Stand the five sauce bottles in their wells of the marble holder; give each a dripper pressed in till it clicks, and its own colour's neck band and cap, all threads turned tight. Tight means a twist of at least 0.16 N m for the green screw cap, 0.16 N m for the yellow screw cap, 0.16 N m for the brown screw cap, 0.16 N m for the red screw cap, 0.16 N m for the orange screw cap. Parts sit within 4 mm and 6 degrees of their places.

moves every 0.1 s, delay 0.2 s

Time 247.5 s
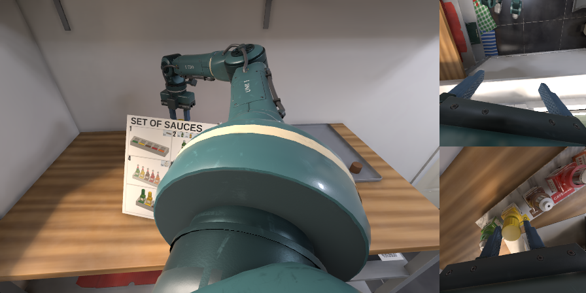C536 R462602414500600500597500477044e513535360 L382543208500600500475500403110e423500145 E424536

R500500500501440499500
R500500500501439499500
R500500500500440499500
R500500500500440499500e501505500
R500500500500440500500
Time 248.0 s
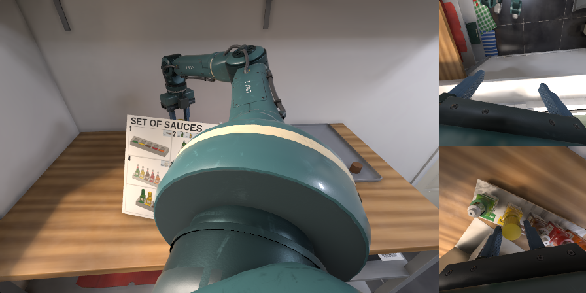C536 R462602414500600501567499574044e513535360 L382543208500600500475500403110e423500145 E424536

R501501500500440500500
R500500500501440500500
R499499500501439499500
R499500500501439499500
R500500500501440499500
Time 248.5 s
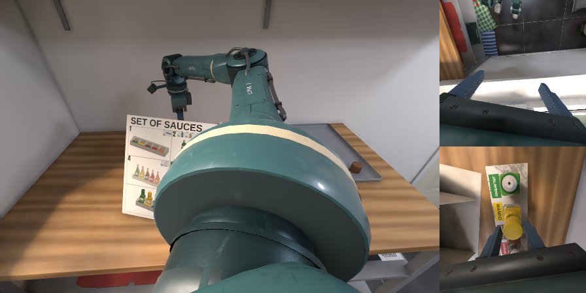C536 R462602414500600500466500594044e514537361 L382543208500600500475500403110e423500145 E424536

R501500500500440500500
R500500500500440500500
R500500500501439499500
R500500500501441499500
R500500500500450499500e500504500
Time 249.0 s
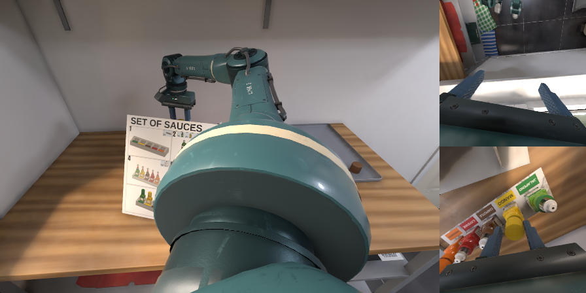C536 R462602414499600500401499515044e514537361 L382543208500600500475500403110e423500145 E424536

R500500500500462500484
R501501500500479500500
R500500500
hold
R500500500500506500500
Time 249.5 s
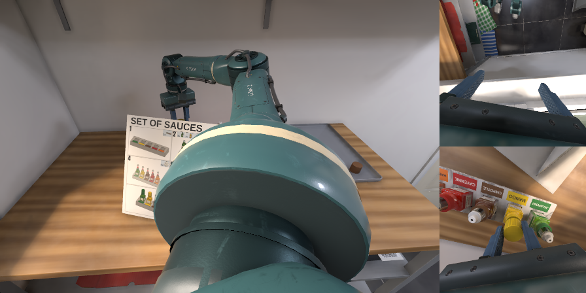C536 R462602414499600500419500442034e514538361 L382543208500600500475500403110e423500145 E424536

R500500500500526500500
R500500500500547500490
R500500500499559500500
R500500500499561501500
R501500500500560501500
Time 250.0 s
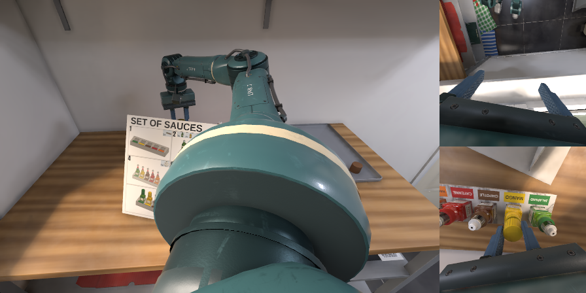C536 R462602414500600501404500471034e514538361 L382543208500600500475500403110e423500145 E424536

R501500500500560501500
R500500501499561501500
R500500501499561500500
R500500501500560500500e500500500
R500500500500560500500
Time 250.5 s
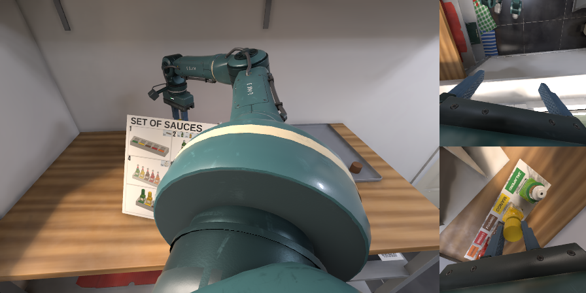C536 R462602414499600500430499571034e514537361 L382543208500600500475500403110e423500145 E424536

R500500500500561500500
R500501501500561500500
R500501501500560500500
R501501501500561500500e501502500
R501501500500561500500
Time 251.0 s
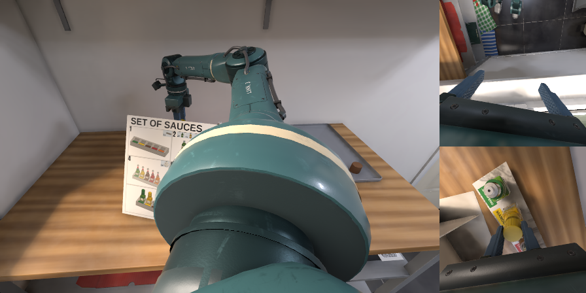C536 R462602414500600500529500596034e513536361 L382543208500600500475500403110e423500145 E424536

R501501500500560500500
R500501500500561500500
R500501501499560500500
R500500501499560500500
R501500500500561500500
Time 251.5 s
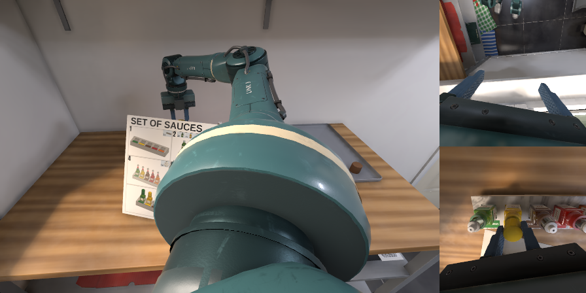C536 R462602414499600500598501519034e514536361 L382543208500600500475500403110e423500145 E424536

R500500500500560500500
R500500500499561500500e499498499
R500500500499560500500
R500500500499561500500
R500500500499560500500
